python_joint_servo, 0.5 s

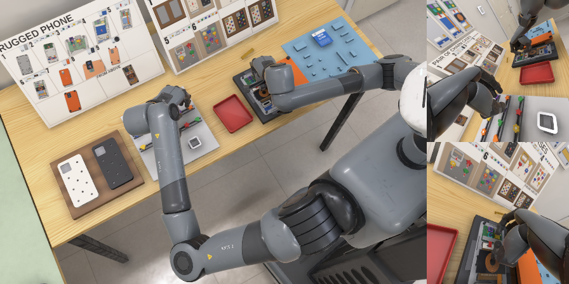R joints 32 29 -59 111 3 -103 93, 520 -60 36, 3 -1 -100, 89 -46 3, 4, tips 17 32 107, 25 61 109, 6 44 75, -13 40 67. L joints 19 50 -12 108 84 -70 -31, 560 212 104, 4 -18 -98, -49 86 -17, 21, tips 17 -28 123, 25 -66 125, 6 -65 125, -14 -66 121. Torso joints 630. Base. Camera 62 438 1147, 32 -21 -93, -61 -79 -3
right.servo_j([0.560, 0.500, -1.033, 1.941, 0.052, -1.790, 1.616])
right.gripper.move(0.004)
right.move_thumb(0.017, 0.032, 0.107)
right.move_index(0.025, 0.061, 0.109)
right.move_middle(0.006, 0.044, 0.075)
right.move_ring(-0.013, 0.040, 0.067)
left.servo_j([0.329, 0.880, -0.209, 1.890, 1.458, -1.222, -0.544])
left.gripper.move(0.021)
left.move_thumb(0.017, -0.028, 0.123)
left.move_index(0.025, -0.066, 0.125)
left.move_middle(0.006, -0.065, 0.125)
left.move_ring(-0.014, -0.066, 0.121)
torso.move(0.630)
base.move(0.000, 0.000, 0.000)

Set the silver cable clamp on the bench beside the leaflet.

right.servo_j([0.557, 0.493, -1.038, 1.930, 0.049, -1.790, 1.620])
right.move_thumb(0.017, 0.032, 0.108)
right.move_middle(0.006, 0.043, 0.074)
left.move_thumb(0.017, -0.029, 0.123)
left.move_ring(-0.015, -0.066, 0.121)
